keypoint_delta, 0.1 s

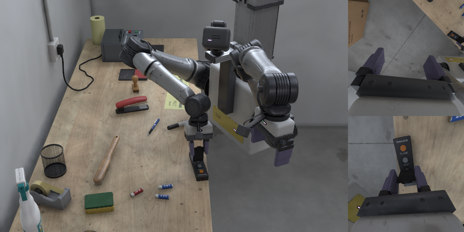R 88 1026 1310, 4 97 -26, -99 -1 -16, 39. L 238 700 900, 0 100 0, -40 0 91, 94. Camera 1106, 0 56 83, 100 0 0

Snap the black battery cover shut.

R495510533503483457512483457 L500500500
